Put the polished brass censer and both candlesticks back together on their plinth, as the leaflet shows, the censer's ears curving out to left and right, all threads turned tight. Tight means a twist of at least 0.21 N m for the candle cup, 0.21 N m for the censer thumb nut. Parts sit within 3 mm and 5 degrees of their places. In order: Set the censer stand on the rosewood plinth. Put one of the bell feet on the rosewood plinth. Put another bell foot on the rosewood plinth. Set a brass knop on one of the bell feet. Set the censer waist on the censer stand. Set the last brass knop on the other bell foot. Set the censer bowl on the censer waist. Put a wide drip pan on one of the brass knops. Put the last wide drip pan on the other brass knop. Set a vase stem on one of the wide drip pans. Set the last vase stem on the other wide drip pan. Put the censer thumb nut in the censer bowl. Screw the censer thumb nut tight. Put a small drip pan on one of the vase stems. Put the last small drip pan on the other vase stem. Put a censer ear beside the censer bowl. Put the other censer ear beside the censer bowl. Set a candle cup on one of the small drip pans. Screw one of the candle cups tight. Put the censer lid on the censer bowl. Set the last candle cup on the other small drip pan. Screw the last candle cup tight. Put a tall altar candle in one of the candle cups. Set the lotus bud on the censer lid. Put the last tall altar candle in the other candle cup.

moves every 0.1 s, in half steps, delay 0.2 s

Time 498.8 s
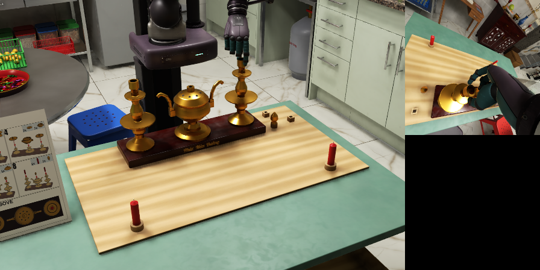C530 R528638605500600500495500400013t500527624i530565625m506545569r490542562l479540556e462531659

Rt512515498i491485495
Rt514509499i493489496
Ri493490496
Rt514509499i493490496
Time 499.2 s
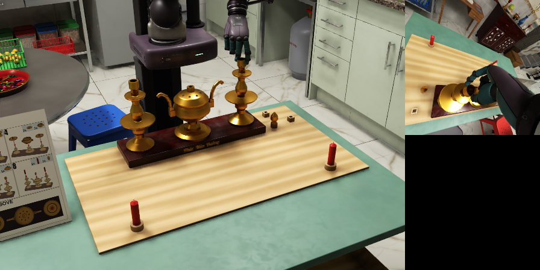C530 R528638605500600500495500400003t500534624i530558625m506545569r490542562l479540556e462531659

Rt514511497i493490495
Rt514512497i492489495
Rt514513496
Rt514515495i493487495
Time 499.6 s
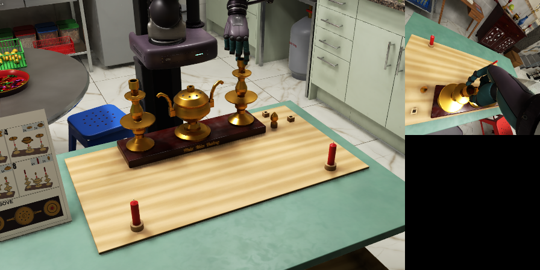C530 R528638605500600500495500400009t504529625i526561625m506545569r490542562l479540556e462531659

Ri495486495
Rt511517495
Rt504500500i497502500
Rt503497500i499505500
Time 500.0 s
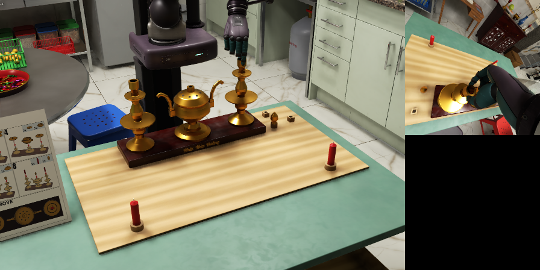C530 R528638605500600500495500400014t513526625i516564625m506545569r490542562l479540556e462531659

Rt501496500i500505500
Rt496498499i505503499
Rt488501500i511499500
Rt483507500i516494500
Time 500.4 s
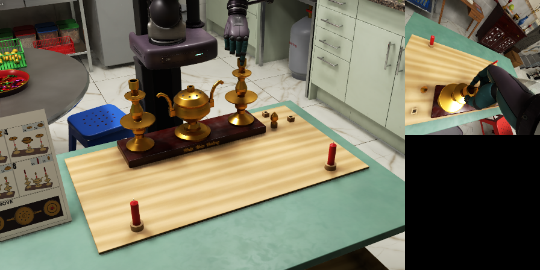C530 R528638605500600500495500400019t516523625i515569625m506545569r490542562l479540556e462531659

Rt484509499i513492500
Rt493510499i506491499
Rt504512499i497488498
Rt512514499i492485496
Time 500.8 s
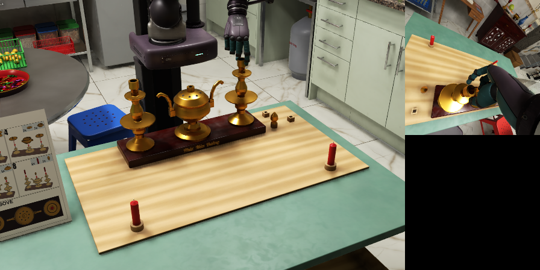C530 R528638605500600500495500400010t498529624i532563625m506545569r490542562l479540556e462531659

Rt514510500
Ri493490496
Rt514509499i493490496
Rt514510497i492490495
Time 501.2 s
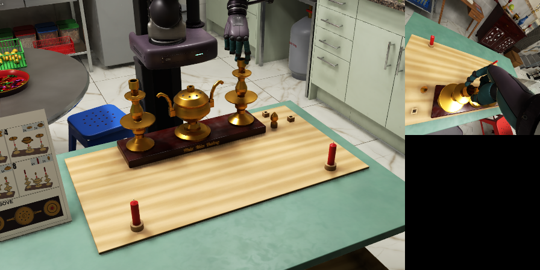C530 R528637605500600500495500400004t500533624i530558625m506545569r490542562l479540556e462531659

Rt514511497i492489495
Rt514513496i492489495
Rt514515496i493488495
Rt513516495i495487495
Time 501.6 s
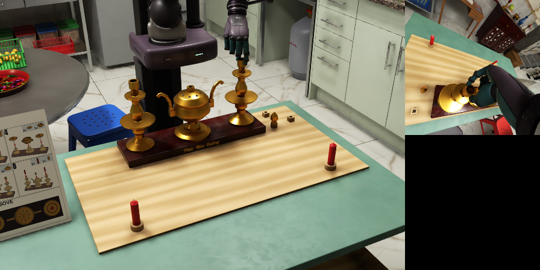C530 R528638605500600500495500400010t505528625i524562625m506545569r490542562l479540556e462531659

R498500502t511517495i497486495
Rt505500499i497501500
Rt503498499i498503500
Rt502496499i499505499
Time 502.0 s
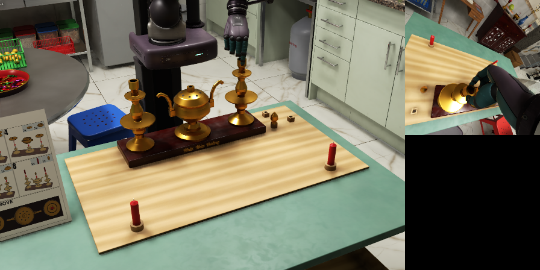C530 R528638605500600500495500400014t514526625i516564625m506545569r490542562l479540556e462531659

Rt498497500i502504500
Rt491500500i509501500
Rt484505500i514496500
Rt483509500i515492500
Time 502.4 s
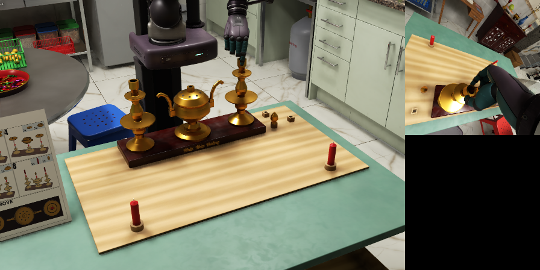C530 R528638605500600500495500400019t516523624i515569625m506545569r490542562l479540556e462531659

Rt490509500i509491500
Rt500511500i501489499
Rt509514499i493486496
Rt512515498i491485495
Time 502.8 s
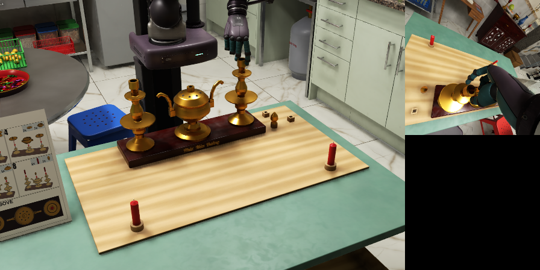C530 R528638605500600500495500400008t498530624i532561625m506545569r490542562l479540556e462531659

Rt514509499i493489496
Ri493490496
Rt514509498
Rt514511497i492489495
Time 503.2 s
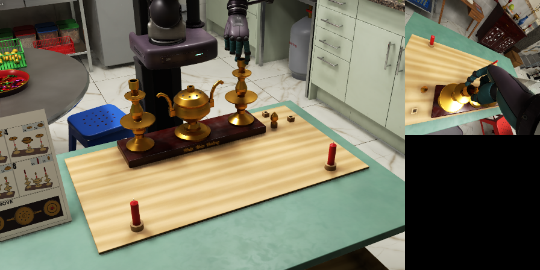C530 R528638605500600500495500400004t501533624i530558625m506545569r490542562l479540556e462531659

Rt514512496i492489494
Rt514513495
Rt513515495i494487494
Rt512516495i496486495
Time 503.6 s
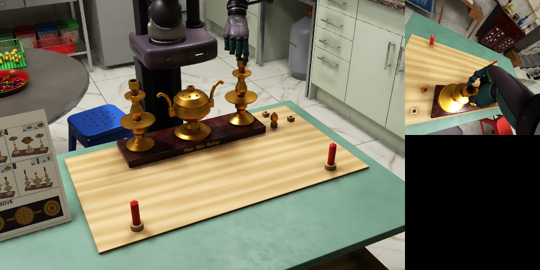C530 R528638605500600500495500400011t507528625i523563625m506545569r490542562l479540556e462531659

hold
Rt503499499i497502500
Rt501496499i498505500
Rt499496500i500505500
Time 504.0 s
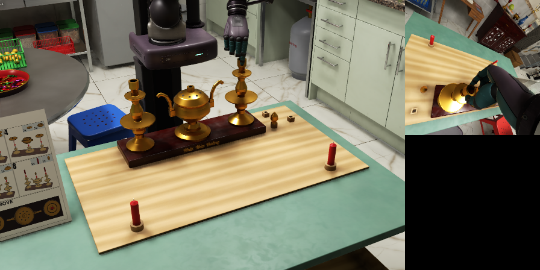C530 R528638605500600500495500400014t516526625i516565625m506545569r490542562l479540556e462531659

Rt494498500i506503500
Rt487502500i513498500
Rt483508500i516493500
Rt486510500i512491500
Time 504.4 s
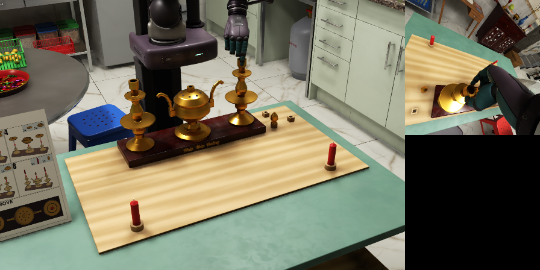C530 R528638605500600500495500400020t513522624i518570625m506545569r490542562l479540556e462531659

Rt496511500i504490499
Rt507513499i496487497
Rt512514499i491485496
Rt514509500i493489497
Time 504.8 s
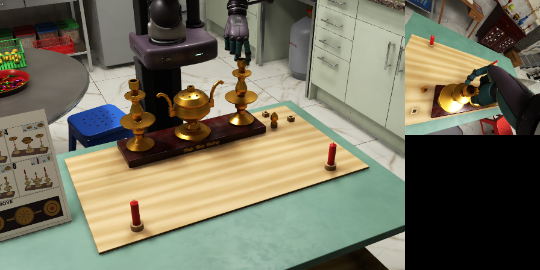C530 R528638605500600500495500400005t498532624i532559625m506545569r490542562l479540556e462531659

Rt514508499i493490496
Ri493490495
Rt514511497
Ri492489495
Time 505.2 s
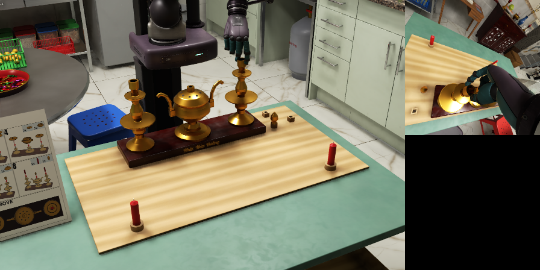C530 R528638605500600500495500400005t502532625i529559625m506545569r490542562l479540556e462531659

Rt514513496i493488495
Rt514514495i493487495
Rt513516495i495486495
hold
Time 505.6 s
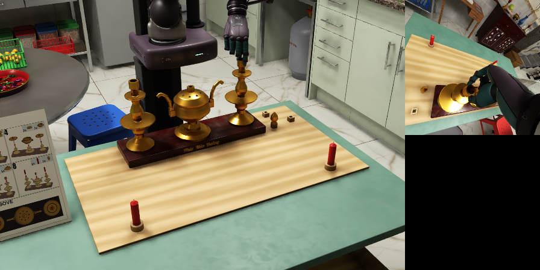C530 R528638605500600500495500400012t508527625i522563625m506545569r490542562l479540556e462531659

Rt504500500i497501500
Rt502498499i498504500
Rt502496499i499505500
Rt497498499i503503499
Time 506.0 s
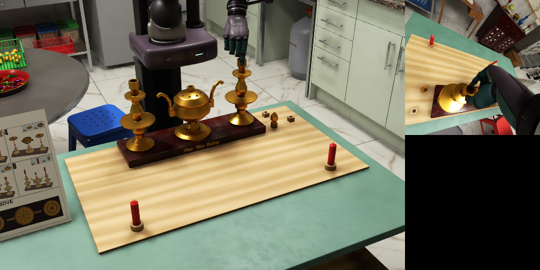C530 R528638605500600500495500400015t515525625i515565625m506545569r490542562l479540556e462531659

Rt489500500i510500500
Rt483505500i515495500
Rt484509500i515492500
Rt492510500i508491499
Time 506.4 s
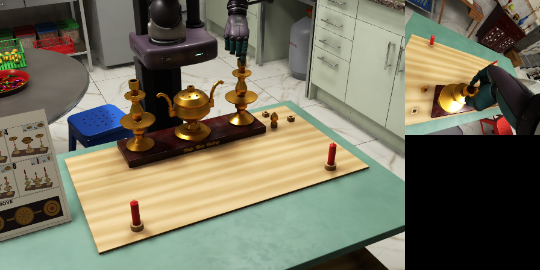C530 R528638605500600500495500400019t509523624i521569625m506545569r490542562l479540556e462531659

Rt503512500i499489498
Rt510514499i492486496
Rt512514498i491486496
Rt513509499i493490496
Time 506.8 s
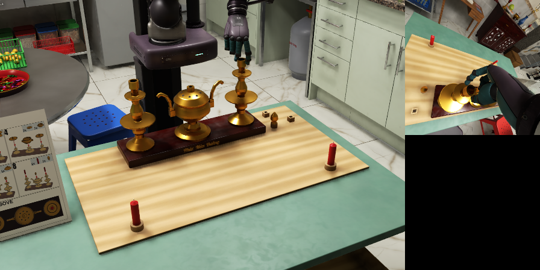C530 R528638605500600500495500400004t499533624i531558624m506545569r490542562l479540556e462531659

Rt514508499
Rt514509498i493490495
Rt514511497i492489495
Rt514512496i492489495
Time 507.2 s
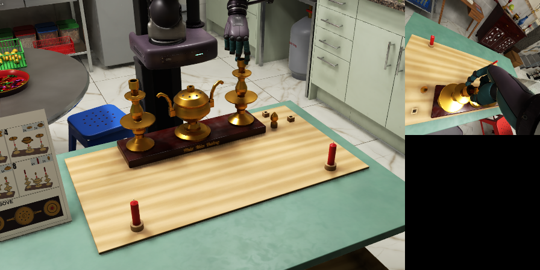C530 R528638605500600500495500400005t502532625i529559625m506545569r490542562l479540556e462531659

Rt514514496i493488495
Rt513515495i495487495
Rt511517495i496486495
hold
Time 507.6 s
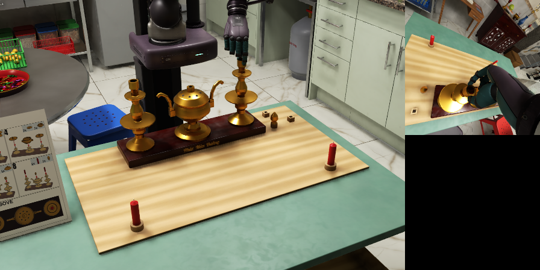C530 R528638605500600500495500400012t510527625i520564625m506545569r490542562l479540556e462531659

Rt503499499i498503500
Rt502496499i499505500
Rt499496499i501505500
Rt492499500i507502500
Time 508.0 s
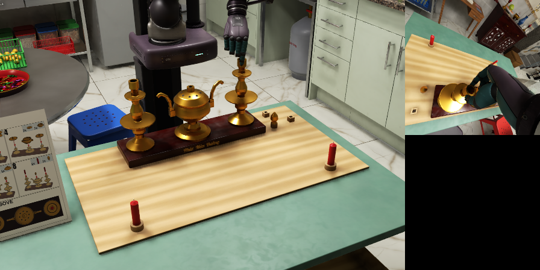C530 R528638605500600500495500400015t515525624i515566625m506545569r490542562l479540556e462531659

Rt485503500i513497500
Rt483508500i516492500
Rt488509500i511491500
Rt498511500i503490499
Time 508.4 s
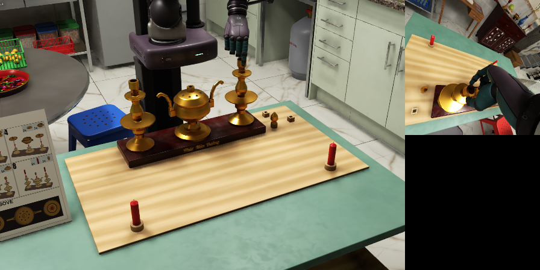C530 R528638605500600500495500400017t505524624i525568625m506545569r490542562l479540556e462531659

Rt508514499i494487497
Rt512515498i491485495
Rt514509499i493489496
Ri493490496
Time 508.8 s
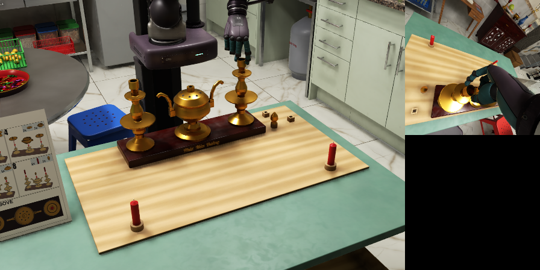C530 R528638605500600500495500400003t499534624i531558625m506545569r490542562l479540556e462531659

Rt514509499
Rt514510498i492489495
Rt514512497i492489495
Rt514513496
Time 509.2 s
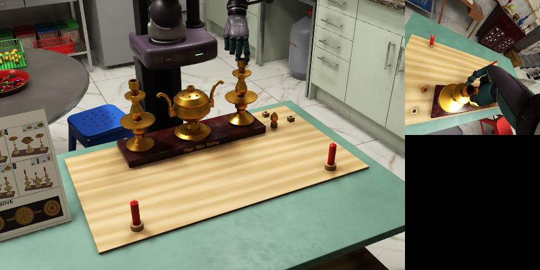C530 R528638605500600500495500400007t503531625i528560625m506545569r490542562l479540556e462531659

Rt514515495i494487494
Rt513516495i496486495
hold
Rt505499500i497502500
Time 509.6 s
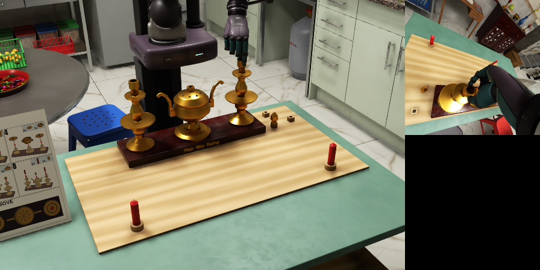C530 R528638605500600500495500400013t510527625i520564625m506545569r490542562l479540556e462531659

Rt503497500i497504500
Rt502496499i498505499
Rt496498499i504503499
Rt488501500i511499500
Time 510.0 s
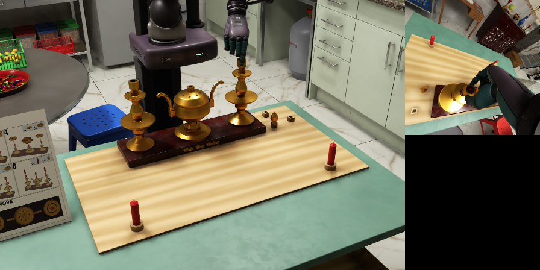C530 R528638605500600500495500400017t515524625i515567625m506545569r490542562l479540556e462531659

Rt483506500i516494500
Rt485509500i514492500
Rt494510500i506491500
Rt505513499i497488498
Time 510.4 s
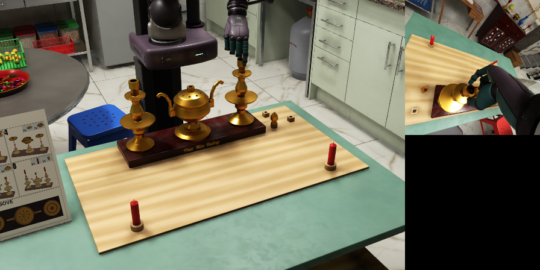C530 R528638605500600500495500400015t502525625i528566625m506545569r490542562l479540556e462531659

Rt512515498i492485496
Rt514510499i492488496
hold
Rt514509499i492490496
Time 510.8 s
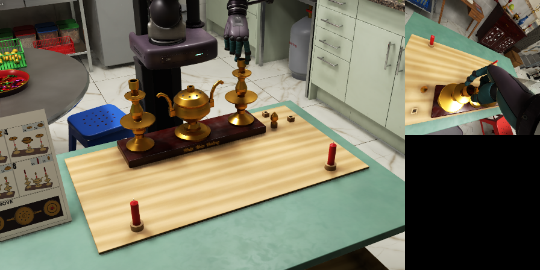C530 R528638605500600500495500400002t500534624i531558625m506545569r490542562l479540556e462531659

Rt514510498i492489495
Rt515511497i492489495
Rt516512496i493488494
R498500502i493487495
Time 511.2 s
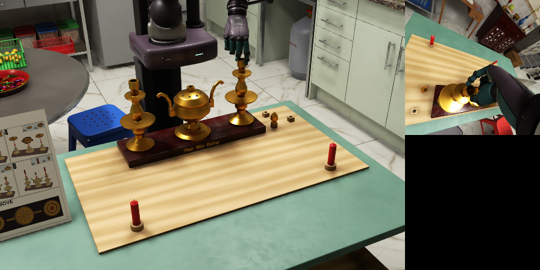C530 R528638605500600500495500400007t502531625i527560626m506545569r490542562l479540556e462531659

Rt514515495
R498498502500502500500t513516495i496486495
Rt508500500i496501500
Rt507498500i497503500
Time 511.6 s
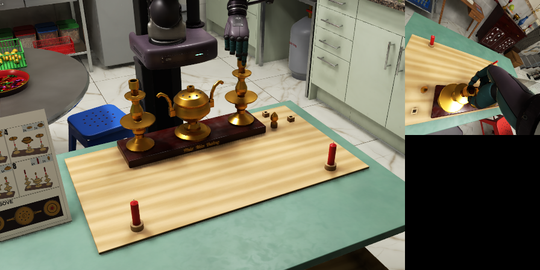C530 R528638605500600500495500400013t509527624i518564625m506545569r490542562l479540556e462531658

Rt506496500i498505500
Rt501497500i502504500
R498500500t492500500i509501500
Rt485504500i515496500
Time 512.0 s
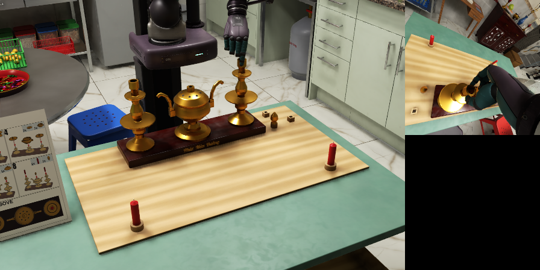C530 R528638605500600500494500400018t516523624i515568625m506545569r490542562l479540556e462531658

Rt483508500i516492500
Rt489510500i509491499
Rt500512499i500489498
Rt510514499i493486496
